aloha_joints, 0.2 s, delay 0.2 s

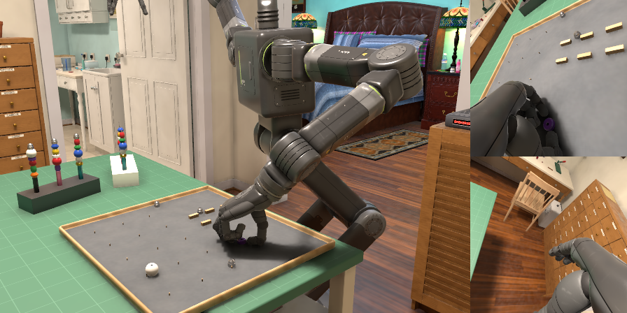R joints 3 129 31 91 120 -77 21, 415 -369 480, 0 0 -100, 100 0 0, 96, tips 15 -12 123, 21 106 124, 4 106 125, -13 107 122, -28 104 102. L joints 92 112 -114 96 127 -42 -69, 264 566 2, 0 0 -100, -88 48 0, 14, tips 17 -26 107, 17 -67 107, 6 -43 74, -10 -40 66, -22 -39 60. Torso joints 258. Base. Camera 479 1350 423, -24 -93 -28, -97 26 -1
[1.608, 1.954, -1.997, 1.668, 2.210, -0.739, -1.202, 0.14, 0.017, -0.026, 0.107, 0.017, -0.067, 0.107, 0.006, -0.043, 0.074, -0.010, -0.040, 0.066, -0.022, -0.039, 0.060, 0.057, 2.243, 0.542, 1.597, 2.094, -1.347, 0.358, 1.00, 0.015, -0.012, 0.123, 0.021, 0.106, 0.124, 0.004, 0.106, 0.125, -0.013, 0.107, 0.122, -0.028, 0.104, 0.102, 0.258, 0.000, 0.000, 0.000]

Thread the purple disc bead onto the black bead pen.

[1.608, 1.954, -1.999, 1.669, 2.210, -0.738, -1.202, 0.07, 0.017, -0.032, 0.107, 0.017, -0.062, 0.108, 0.006, -0.044, 0.074, -0.010, -0.041, 0.065, -0.021, -0.039, 0.060, 0.057, 2.244, 0.542, 1.597, 2.094, -1.347, 0.358, 1.00, 0.015, -0.012, 0.123, 0.021, 0.106, 0.124, 0.004, 0.106, 0.125, -0.013, 0.107, 0.122, -0.028, 0.104, 0.102, 0.258, 0.000, 0.000, 0.000]
